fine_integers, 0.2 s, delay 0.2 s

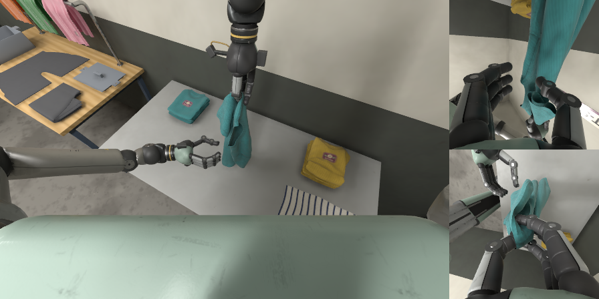R 489 -41 1302, -21 0 -98, 92 -33 -20, 0, tips 0 3 140, 23 -6 142, 0 15 150, -23 -7 141. L 420 36 1115, 9 -100 -4, 100 9 -1, 40, tips 0 30 145, 23 -28 147, 0 -28 147, -23 -28 147. Base. Head 0 60. Camera 122 2 1645, 49 0 -87, 0 -100 0
48926,-4068,130219,-24507,-17439,2587,0,0,286,13976,2303,-621,14152,0,1519,14967,-2303,-727,14080,41984,3567,111511,11679,12875,-11279,4017,0,2982,14508,2303,-2843,14692,0,-2805,14664,-2303,-2825,14679,0,0,0,8,10499

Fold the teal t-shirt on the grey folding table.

48922,-4034,130239,-24511,-17445,2584,0,0,1373,13277,2303,-645,14141,0,-836,13967,-2303,-696,14114,41981,3564,111496,11679,12859,-11298,4008,0,2952,14508,2303,-2821,14693,0,-2782,14666,-2303,-2802,14680,5,5,1,17,10473
